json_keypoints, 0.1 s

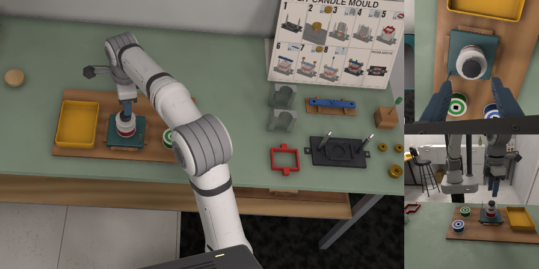R 602 222 974, 0 -1 -100, 100 8 0, 52. Camera -159 242 2084, 49 -17 -85, -15 -98 11
{"arm": {"points": [601.2, 223.1, 1094.0, 565.8, 219.4, 973.9, 637.3, 225.3, 974.0]}}

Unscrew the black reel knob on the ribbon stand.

{"arm": {"points": [609.0, 236.5, 1084.4, 574.1, 235.9, 964.1, 645.9, 236.9, 964.7]}}
